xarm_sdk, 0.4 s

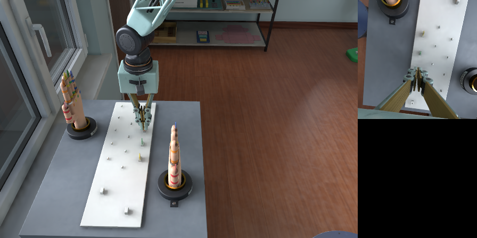R 881 -351 832, 1 1 -100, 100 1 1, 1. Base. Camera 741 404 1544, 1 -74 -67, -100 -2 1
arm.set_servo_cartesian([880.7, -351.0, 832.1, 179.7, -0.5, 90.8])
arm.set_gripper_position(4)
base.move(0.0, 0.0, 0.0)

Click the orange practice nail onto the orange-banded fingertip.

arm.set_servo_cartesian([879.1, -347.2, 884.8, 179.6, -0.5, 90.9])
arm.set_gripper_position(0)
